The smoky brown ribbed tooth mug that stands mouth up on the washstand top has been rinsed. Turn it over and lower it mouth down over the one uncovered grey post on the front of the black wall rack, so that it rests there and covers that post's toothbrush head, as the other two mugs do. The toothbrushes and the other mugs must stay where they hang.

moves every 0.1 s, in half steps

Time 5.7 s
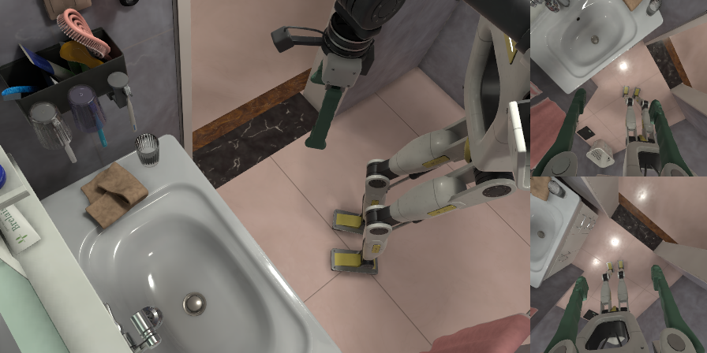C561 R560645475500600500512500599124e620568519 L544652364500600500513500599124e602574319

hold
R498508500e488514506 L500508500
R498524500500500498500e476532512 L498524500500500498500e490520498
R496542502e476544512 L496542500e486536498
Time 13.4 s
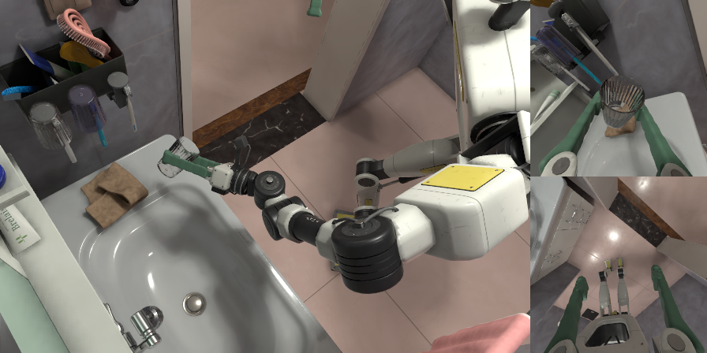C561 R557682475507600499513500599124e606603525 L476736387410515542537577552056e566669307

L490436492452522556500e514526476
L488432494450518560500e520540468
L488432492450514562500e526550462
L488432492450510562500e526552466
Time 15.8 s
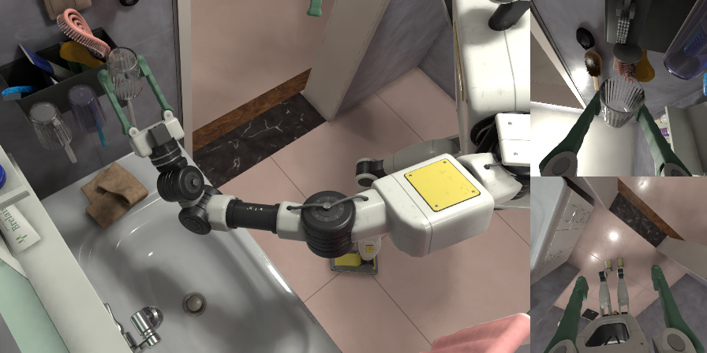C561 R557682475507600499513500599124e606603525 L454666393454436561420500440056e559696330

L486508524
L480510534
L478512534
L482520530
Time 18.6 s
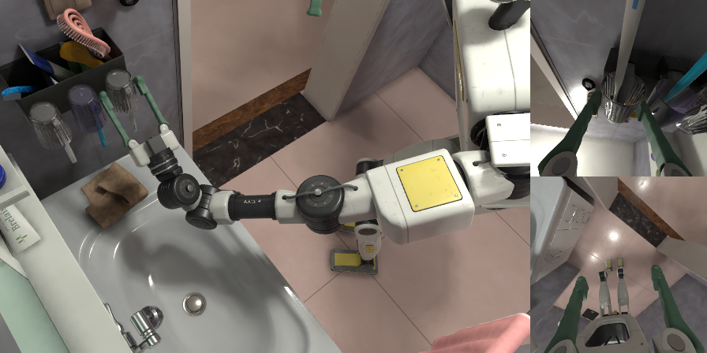C561 R557682475507600499513500599124e606603525 L449694402448449568420500440066e561712347

L528496462500500500500
L536494452
L546490442
L552486434
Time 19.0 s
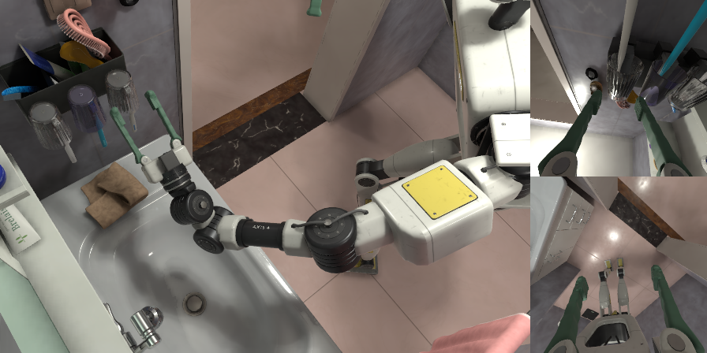C561 R557682475507600499513500599124e606603525 L458692391447449568421501439066e563704325

L550486438
L542488446
L534490456
L524492468
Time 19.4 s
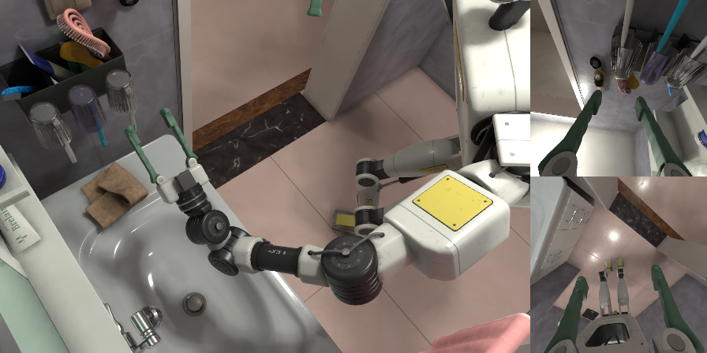C561 R557682475507600499513500599124e606603525 L466690379448449568421501439066e569698308

L512496486
hold
hold
hold
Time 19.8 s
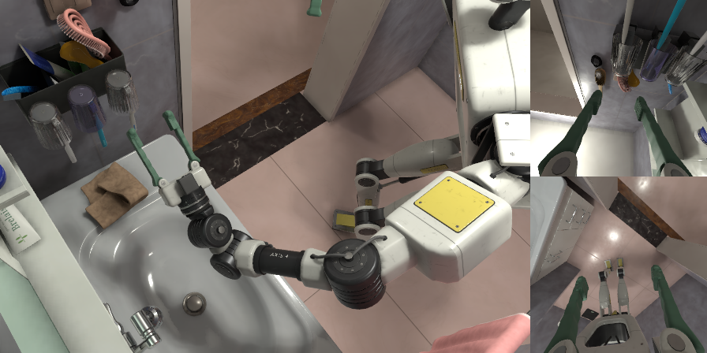C561 R557682475507600499513500599124e606603525 L467690378448449568420500440066e570697306

L500500500
hold
hold
hold
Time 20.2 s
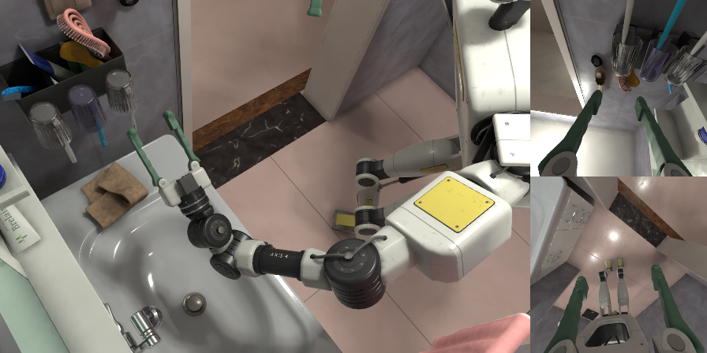C561 R557682475507600499513500599124e606603525 L467690378448448568420500440066e570697306

hold
hold
hold
hold
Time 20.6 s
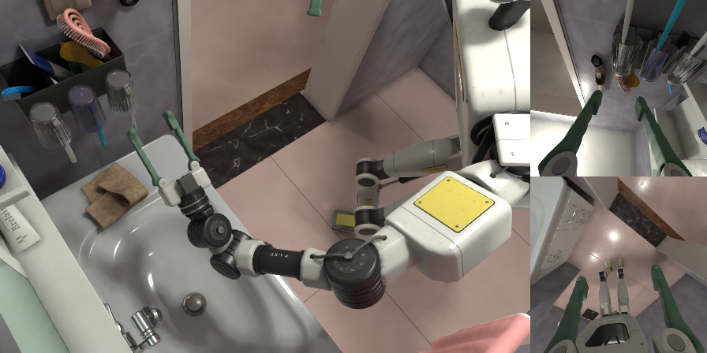C561 R557682475507600499513500599124e606603525 L467690378448449568420500440066e570697306

done
